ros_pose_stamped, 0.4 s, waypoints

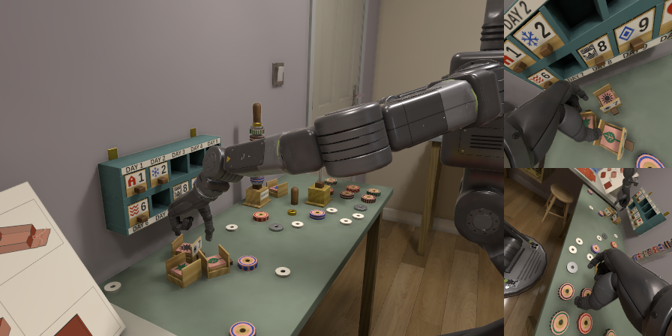R 301 -216 132, 0 -1 -100, 26 97 -1, 45, tips 15 6 124, 15 88 125, 6 44 74, -10 40 66, -21 39 59. L 554 433 96, 3 -12 -99, -97 -23 0, 44, tips 15 -6 124, 15 -87 125, 7 -44 74, -10 -40 66, -22 -39 59. Base. Camera 13 1037 499, 50 -81 -29, -85 -52 -1
right_pose: {position: {x: 0.3010, y: -0.2159, z: 0.1316}, orientation: {x: -0.131, y: -0.991, z: 0.003, w: 0.001}}
right_gripper: {position: 0.0446}
right_thumb: {thumb_x: 0.0152, thumb_y: 0.0059, thumb_z: 0.1244}
right_index: {index_x: 0.0153, index_y: 0.0876, index_z: 0.1254}
right_middle: {middle_x: 0.0065, middle_y: 0.0436, middle_z: 0.0738}
right_ring: {ring_x: -0.0098, ring_y: 0.0402, ring_z: 0.0659}
right_little: {little_x: -0.0212, little_y: 0.0394, little_z: 0.0593}
left_pose: {position: {x: 0.5545, y: 0.4331, z: 0.0957}, orientation: {x: 0.783, y: -0.619, z: 0.050, w: 0.039}}
left_gripper: {position: 0.0443}
left_thumb: {thumb_x: 0.0150, thumb_y: -0.0062, thumb_z: 0.1245}
left_index: {index_x: 0.0154, index_y: -0.0875, index_z: 0.1255}
left_middle: {middle_x: 0.0066, middle_y: -0.0436, middle_z: 0.0737}
left_ring: {ring_x: -0.0096, ring_y: -0.0397, ring_z: 0.0660}
left_little: {little_x: -0.0216, little_y: -0.0391, little_z: 0.0593}
base: {forward: 0.0000, left: 0.0000, turn_left: 0.000}

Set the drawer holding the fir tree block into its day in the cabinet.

right_pose: {position: {x: 0.3011, y: -0.2157, z: 0.1322}, orientation: {x: -0.131, y: -0.991, z: 0.002, w: 0.001}}
right_gripper: {position: 0.0448}
right_thumb: {thumb_x: 0.0152, thumb_y: 0.0060, thumb_z: 0.1244}
right_index: {index_x: 0.0154, index_y: 0.0878, index_z: 0.1254}
right_middle: {middle_x: 0.0065, middle_y: 0.0436, middle_z: 0.0739}
right_ring: {ring_x: -0.0099, ring_y: 0.0403, ring_z: 0.0655}
right_little: {little_x: -0.0209, little_y: 0.0394, little_z: 0.0593}
left_pose: {position: {x: 0.5459, y: 0.4823, z: 0.0795}, orientation: {x: 0.663, y: -0.749, z: 0.000, w: 0.000}}
left_gripper: {position: 0.0447}
left_thumb: {thumb_x: 0.0149, thumb_y: -0.0063, thumb_z: 0.1245}
left_index: {index_x: 0.0146, index_y: -0.0884, index_z: 0.1254}
left_middle: {middle_x: 0.0066, middle_y: -0.0436, middle_z: 0.0738}
left_ring: {ring_x: -0.0096, ring_y: -0.0400, ring_z: 0.0653}
left_little: {little_x: -0.0215, little_y: -0.0391, little_z: 0.0593}
base: {forward: 0.0000, left: -0.0001, turn_left: 0.000}
